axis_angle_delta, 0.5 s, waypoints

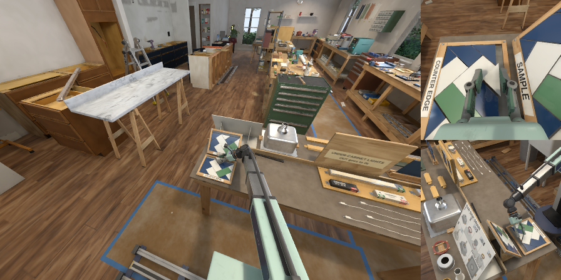R 739 349 861, 1 78 -62, 100 -1 0, 35. Base. Camera 35 196 1685, 71 23 -66, 31 -95 0

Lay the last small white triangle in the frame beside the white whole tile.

position: 0.0 0.0 -1.4; rotation: 0.95 0.31 0.03 0.5; gripper: 2.6
base: 0.0 0.0 0.0
